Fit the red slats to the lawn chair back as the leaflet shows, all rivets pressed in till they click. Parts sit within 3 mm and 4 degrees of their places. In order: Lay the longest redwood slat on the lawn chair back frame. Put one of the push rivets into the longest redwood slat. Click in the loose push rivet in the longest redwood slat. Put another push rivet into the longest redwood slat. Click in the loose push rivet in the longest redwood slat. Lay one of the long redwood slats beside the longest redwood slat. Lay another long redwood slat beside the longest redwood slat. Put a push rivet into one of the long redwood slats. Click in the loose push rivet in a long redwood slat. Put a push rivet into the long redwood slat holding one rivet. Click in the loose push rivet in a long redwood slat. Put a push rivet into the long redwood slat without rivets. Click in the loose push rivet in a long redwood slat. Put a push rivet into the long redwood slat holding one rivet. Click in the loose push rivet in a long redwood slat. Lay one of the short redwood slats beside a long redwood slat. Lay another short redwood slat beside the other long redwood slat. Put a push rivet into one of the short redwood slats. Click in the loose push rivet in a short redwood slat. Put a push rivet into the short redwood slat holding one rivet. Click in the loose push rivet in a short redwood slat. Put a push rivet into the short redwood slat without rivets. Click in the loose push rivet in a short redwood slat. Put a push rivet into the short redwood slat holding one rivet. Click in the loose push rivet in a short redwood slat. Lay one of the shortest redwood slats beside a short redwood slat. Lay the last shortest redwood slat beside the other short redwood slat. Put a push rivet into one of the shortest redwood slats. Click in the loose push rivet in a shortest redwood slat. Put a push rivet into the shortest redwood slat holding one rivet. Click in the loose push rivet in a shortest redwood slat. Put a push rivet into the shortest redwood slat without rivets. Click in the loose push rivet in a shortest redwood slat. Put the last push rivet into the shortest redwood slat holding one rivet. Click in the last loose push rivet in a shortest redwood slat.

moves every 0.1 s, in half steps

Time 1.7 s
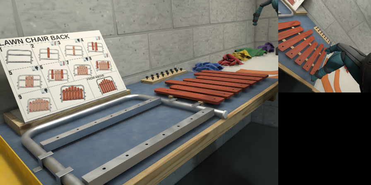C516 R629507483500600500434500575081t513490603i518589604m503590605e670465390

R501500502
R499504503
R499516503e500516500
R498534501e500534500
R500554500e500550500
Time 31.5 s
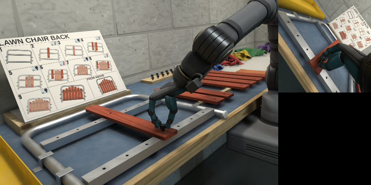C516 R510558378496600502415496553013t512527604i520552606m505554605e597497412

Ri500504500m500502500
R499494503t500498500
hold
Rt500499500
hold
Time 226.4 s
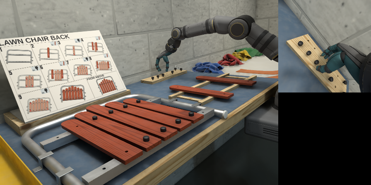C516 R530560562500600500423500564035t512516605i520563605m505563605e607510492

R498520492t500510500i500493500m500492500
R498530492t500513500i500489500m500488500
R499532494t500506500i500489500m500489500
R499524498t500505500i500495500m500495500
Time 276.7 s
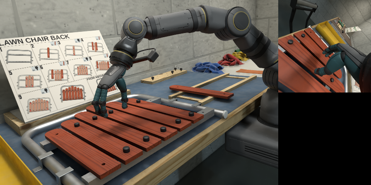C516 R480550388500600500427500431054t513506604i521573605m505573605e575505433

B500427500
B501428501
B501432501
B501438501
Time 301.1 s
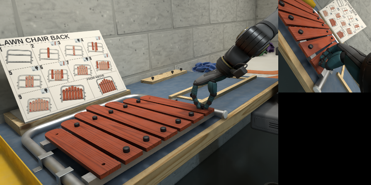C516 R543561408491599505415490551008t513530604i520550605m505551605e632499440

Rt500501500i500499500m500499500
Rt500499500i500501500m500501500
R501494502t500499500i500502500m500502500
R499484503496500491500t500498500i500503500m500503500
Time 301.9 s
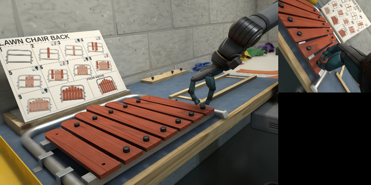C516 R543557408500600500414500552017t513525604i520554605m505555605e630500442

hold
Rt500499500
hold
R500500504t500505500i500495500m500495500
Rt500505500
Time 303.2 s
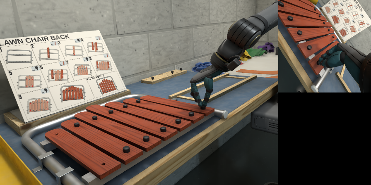C516 R542559408500600500414500552000t513533605i520542606m505543605e630500442

R501520502t501510496i499495498m499495498
R501524502t501513495i499494497m499493497
R499500503500500500500i499495498
R501500502
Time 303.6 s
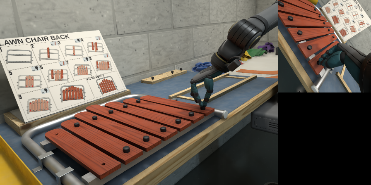C516 R543559408500600500414500552000t512534604i520540605m505541604e630500442

Ri499497499
Rm500497499
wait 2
R502494504
R502488504
hold
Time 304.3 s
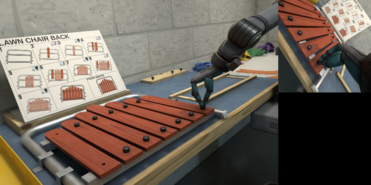C516 R543558408500600500414500552000t513535604i520540605m505540604e630500442

hold
hold
hold
R499488507
R498476514500502500500t501503499i500502500m500503500
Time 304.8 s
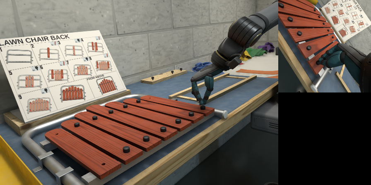C516 R543557408500600500414500552000t513535604i520540605m505540604e631499442

R496458538500504500500t500490500i501513501m500513501
R495450564500506500500t500481501i500519501m500517501
R493454601500510500500i500518500m500519501
R494468627500512500500i499512499
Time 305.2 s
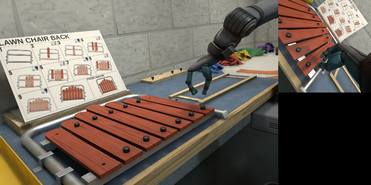C516 R542550416499600500416499554022t513521605i520557606m505556605e632496447

R493482643500514500500
R496492648499514498500
R499496649499512498500
R501498650502512499500
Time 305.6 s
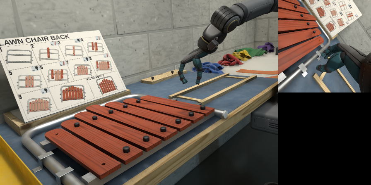C516 R541548439500600500420500560033t513517605i520562605m505563606e636492456

R504498651502512499500
R507498652502512499500
R508498651500512500500
R512498650500512500500
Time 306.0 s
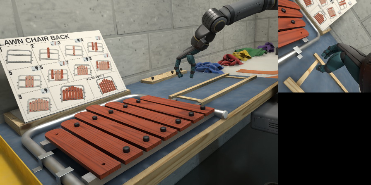C516 R542548464500600500424500565033t513517605i520562605m505563606e640489463

R514498649500510500500
R516500650500510500500
R516500650500508500500
R519500651500508500500
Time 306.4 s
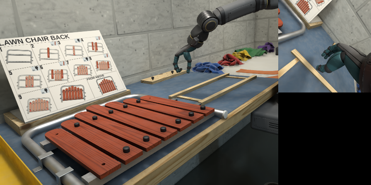C516 R544548488500600500428500569033t513517605i520562605m505563606e642488468

R519498651500508500500
R521498650500508500500
R523498649500508500500
R524500648502508499500
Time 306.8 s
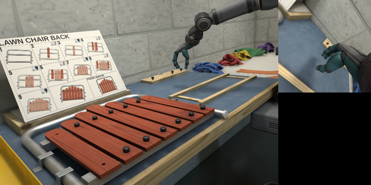C516 R547548511500600500431501572033t513517605i520562605m505563606e641488471

R524498648
R524498648501506502500
R524498648501506502500
R527500649
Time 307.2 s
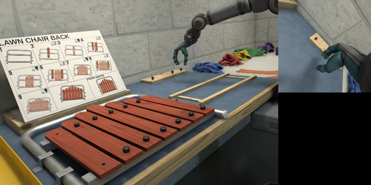C516 R551548535500600500434500575033t513517605i520562605m505563606e636490476

R526500647500504500500
R526500647500504500500
R526500647
R528500646
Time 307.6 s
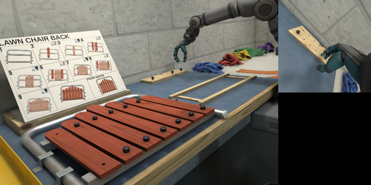C516 R555548559501600499435501576033t513517605i520562605m505563606e628495485

R528508646501502502500
R528520642
R524540624
R519554600
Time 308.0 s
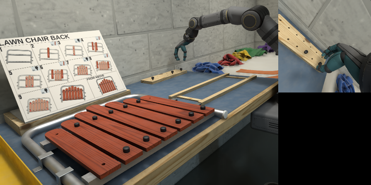C516 R559550579501600499436501577033t513517605i520562605m505563606e623504500

R511556565e483542544
R507546537e488526521
R502528514
hold
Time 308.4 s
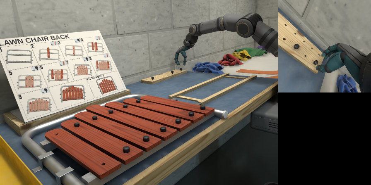C516 R561559590500600500436500577033t513517605i520562605m505563606e621510506

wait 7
R502500499
hold
hold
R500500500
hold
hold
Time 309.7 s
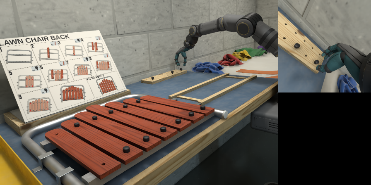C516 R561559590500600500436500577033t513517605i520562605m505563606e621509505

R497512499t500508500i500496501m500494500
R494524496i500490501m500488500
R494534496t500508499i500489500m500487499
R496534497t500507499i500494499m500494499
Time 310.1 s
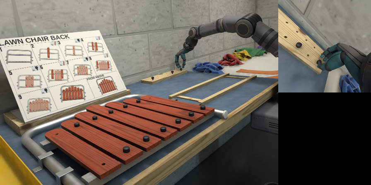C516 R560562590500600500436500577018t513524605i520555606m505553606e621510505

R500526500i500495500m500496500
R502516499i500497500
Rt500499500i501500500m500499500
R500504500t500504499i500499499m500498499
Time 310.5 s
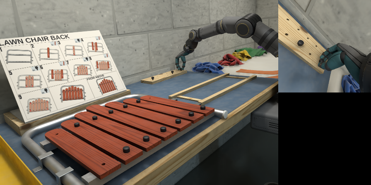C516 R560566589500600500436500577011t513527604i520551605m505550605e620510505

Rt501508498i499498499m500497498
Ri499497499
hold
Rt500506498i500497499m500496499
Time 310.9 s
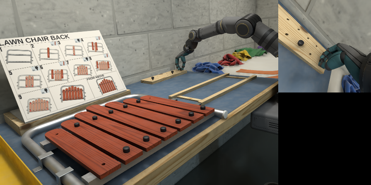C516 R560566589500600500436500577009t513529604i520551605m505550605e620510505

hold
R501498502
R501488502
R503476501
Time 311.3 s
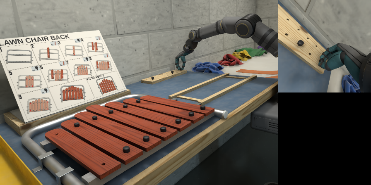C516 R560565590500600500436500577009t513529604i520550605m505549605e620510505

R502456499
R502446499
R500456500
R500474500
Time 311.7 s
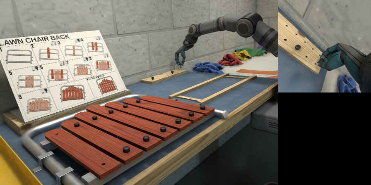C516 R560558589500600500436500577009t513529604i520550605m505549605e621509505

hold
hold
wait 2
R499488498
R497476490
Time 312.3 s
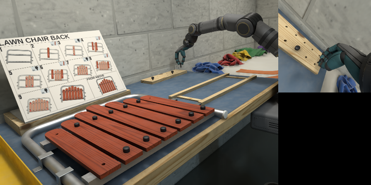C516 R560557589500600500436500577009t513529604i520550605m505549605e621509505

R489458468502496499500
R479450442502492499500
R465456408500488500500
R455468384500484500500
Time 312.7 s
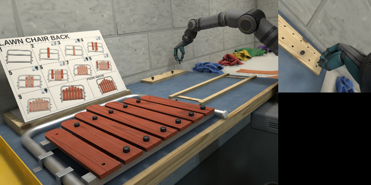C516 R557550582500600501433500575009t513529604i520550605m505549605e622505500

R450484369500482500500
R448492363500480500500
R447498361498480501500
R447500361497480499500
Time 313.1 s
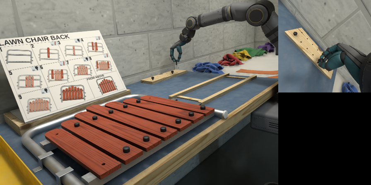C516 R548548560500600501426499567009t513529604i520550605m505549605e625498488

R447500361499482498500
R448500363499482498500
R448498363500482500500
R448498363498480501500t501507498i499496499m500495498
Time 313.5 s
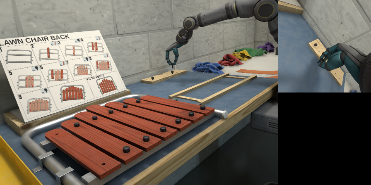C516 R539549538500600501419500559009t513529604i520550605m505549605e627494480

R447498361498480501500
R447500361498480501500t501508498
R447500361500480500500
R448500363500480500500t500509498i499496499
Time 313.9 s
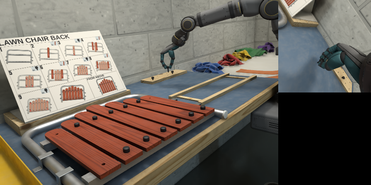C516 R531548515500600501413499550008t513529604i520550605m505549605e627494474

R448500363500480500500t500509497e481512460
R446500364498482501500m499495497e476516458
R447500361498482501500
R445498362498482501500
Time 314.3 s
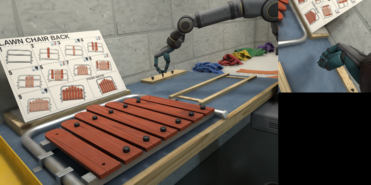C516 R522549492500600500409500541008t513529604i520550605m505549605e624496468

R448500363500480500500t500505499i500497499m500497499
R448500363500480500500
R448502363500480500500
R448504365498480501500t500507498
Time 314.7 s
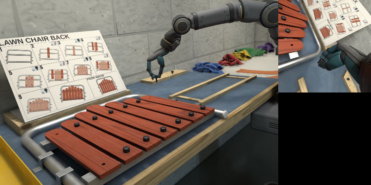C516 R514549473500600501405500532008t513528604i520550605m505549605e617501462

R452512377498482501500t500508498i499497499
R459518391498484501500t500509497i499496499m500496498
R469524422m500495498
R481524451500494500500t501510497i499495499m500494498
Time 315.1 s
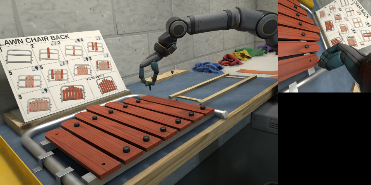C516 R506551451500600500402500522008t513529604i520550605m505549605e610509457

R491518478i499494498
hold
R500502500499498503500t500506498i499496498m500496498
Rt500505498i499497499
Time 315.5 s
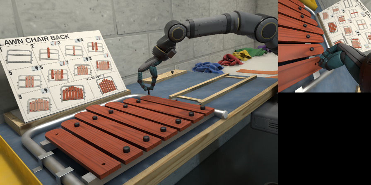C516 R505554448500600501402500520008t513529604i520549605m505548605e609511456

Rm500497498
R501498502500500500500t500507498m500497499
hold
hold
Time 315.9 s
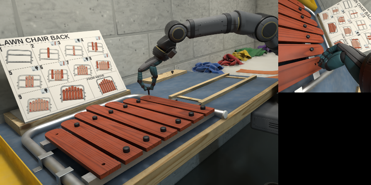C516 R504554448500600500402499520008t513528604i520550605m505549605e609511456

hold
hold
hold
hold
R502498504
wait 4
R501502502
R503506501499500498500
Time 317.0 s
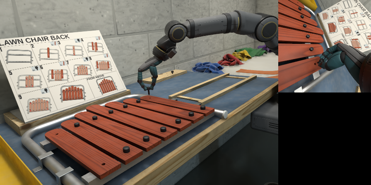C516 R505554448500600500402500520008t513528604i520550605m505549605e609511456

R503510501
R503514501
R502514504
R501514502
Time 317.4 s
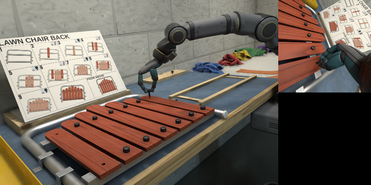C516 R505556448501600500402501520008t513528604i520550605m505549605e609511456

R501512502
R503512501
R504510503
R504506505
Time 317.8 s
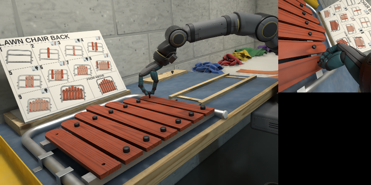C516 R505558448500600500402500520008t513528604i520550605m505549605e609511456

R504506503
R504508503
R503512501
R501512502
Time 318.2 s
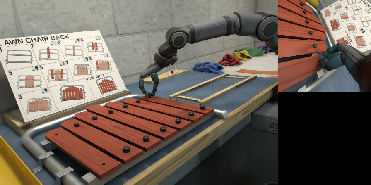C516 R505559448500600500402500520008t513528604i520550605m505549605e609510456

hold
hold
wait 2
Rt500503499i500498499m500498499
R501496502t501500500i500499500m500499500
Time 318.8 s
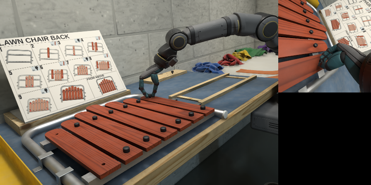C516 R505561448500600500402500520008t513528604i520550605m505549605e609510456

R501496502498500501500t500499500i500501500m500501500
R501494502t500499500i500502500m500502500
R501486502t500498500i500503500m500503500
R501478502t500497500i500503500m500503500
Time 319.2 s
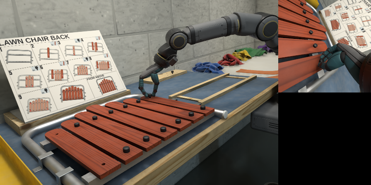C516 R505560448500600500402500520012t513526604i520552605m505551606e609510456

R501480502i500503500m500504500
Rt500499500m500504500
R501494502
Ri500501500
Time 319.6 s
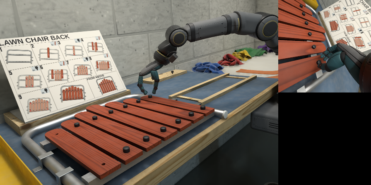C516 R505558448500600500402500520018t513524604i520554605m505555606e610510456

hold
Rt500499500
Rt500505500i500496500m500494500
R499500503
R499502503503500501500i500495500
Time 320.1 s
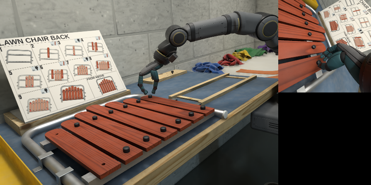C516 R505557448500600500402500520012t513527604i520552605m505552606e609510456

R499504503t500504500i500495500m500494499
R501506502t500504500i500495500m500494499
R503508501t500504500i500495500m500495500
R503510501t500504500i500495500m500495500
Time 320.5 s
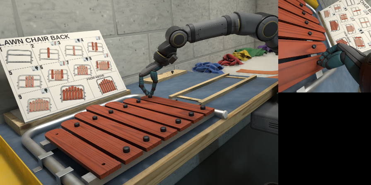C516 R505559448500600501402500520002t513531604i520547605m505545605e609510456

R501510502t500504500i500495500
R501512502t500505500
R501518502t500503499i499499499m500499499
R501522502t500509497i499496498m500495498
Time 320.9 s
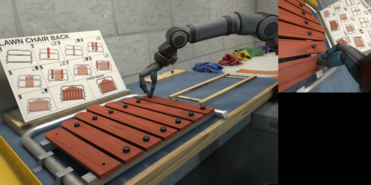C516 R505559449499600501402499520000t513533605i520542605m505544605e610510456

R501524502t500510496i499496498m500494498
R500526500t500509497i499496499
R500500500m499495498
hold
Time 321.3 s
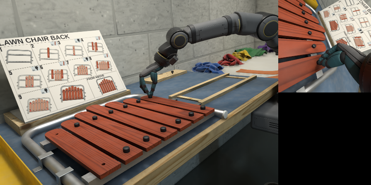C516 R505559449499600501402499520000t513533605i520541605m506543605e609510456

hold
Rt501509497
Rt501510497i499497499m500497499
Ri499496499
R501498502t501512496m500496498
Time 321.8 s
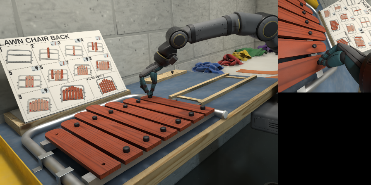C516 R505559448500600501402500520000t513535605i520541605m505540605e609510456

R501492502i499495498
R501490502t501510497i499496499m500497499
Rt501508497i499497499
R501494502m499498499
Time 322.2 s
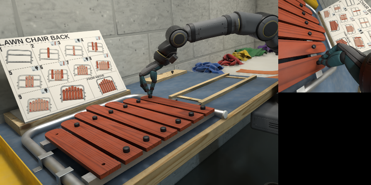C516 R505558448500600501402500520000t513535605i520541605m506541605e610510456

Rt500506498i499498499m499498499
Rt500507498
Rt501508497i499497498m500497498
Rt501508497
Rt501504499i500501500m501500500
R501498502
R503490505t500500499i502508502m500504501
